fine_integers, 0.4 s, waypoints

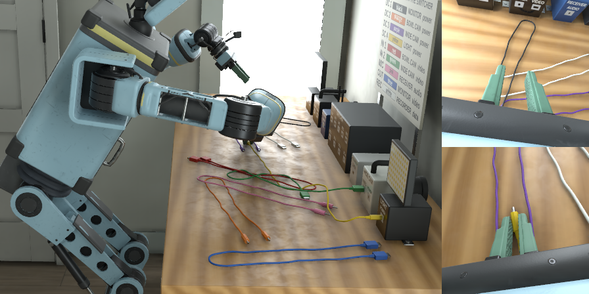R 468 109 16, -13 70 -70, 98 18 -1, 11. L 480 415 147, 70 -13 -70, -16 -99 2, 30. Base. Camera 249 -1867 679, 6 94 -33, 100 -5 4
46798,10866,1590,-15723,-18807,-6499,1053,47996,41524,14677,28131,-2214,11840,2988,0,0,0

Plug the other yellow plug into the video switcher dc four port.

49924,5516,15256,-18643,-16670,-7709,0,48013,41525,14687,28131,-2214,11840,2988,7,-2,2
